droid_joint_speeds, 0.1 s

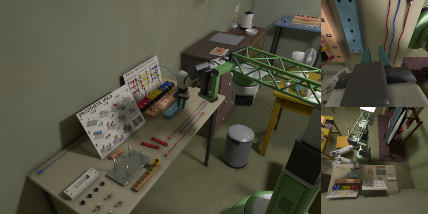R joints 47 97 -96 138 87 -82 155, 720 78 111, 5 -2 -100, -90 -43 -4, 26. Torso joints 363. Base. Camera -275 1103 1086, 63 -53 -57, -65 -76 -1

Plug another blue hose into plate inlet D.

[0.51, -0.59, -0.03, 0.09, 0.23, 0.62, -0.31, 0.73, 0.005, 0.000, 0.000, 0.00]
